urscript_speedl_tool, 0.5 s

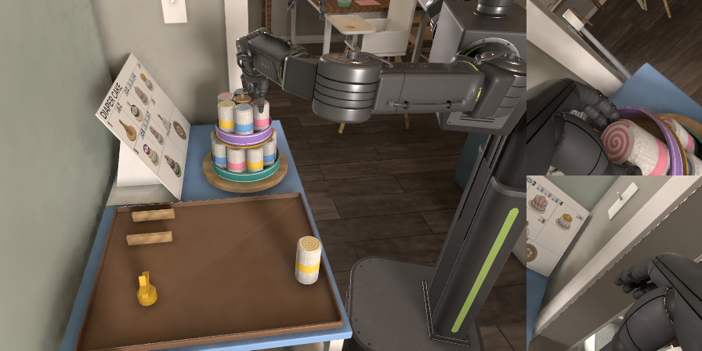R 127 273 1194, -25 97 6, -94 -26 22, 81, tips 13 -10 103, 18 89 104, 3 89 105, -11 90 102, -24 88 86. L -9 430 913, 1 100 2, 8 2 -100, 43, tips 12 -11 105, 20 -66 105, 5 -67 105, -9 -36 47, -18 -35 42. Base. Camera 1447, 0 59 81, 100 0 0

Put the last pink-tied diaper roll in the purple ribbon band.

speedl(in_tool([0.000, 0.000, 0.000, 0.00, 0.00, 0.00]), a=5) # right
rq_move(0) # right
set_thumb([0.000, 0.000, 0.000]) # right
set_index([0.000, 0.000, 0.000]) # right
set_middle([0.000, 0.000, 0.000]) # right
set_ring([0.000, 0.000, 0.000]) # right
set_little([0.000, 0.000, 0.000]) # right
speedl(in_tool([0.000, 0.002, -0.053, 0.00, 0.00, 0.00]), a=5) # left
rq_move(67) # left
set_thumb([0.000, 0.021, 0.000]) # left
set_index([0.000, -0.022, 0.000]) # left
set_middle([0.000, -0.019, 0.000]) # left
set_ring([0.000, 0.002, 0.003]) # left
set_little([0.001, 0.002, 0.002]) # left
set_base([0.000, 0.000, 0.000])
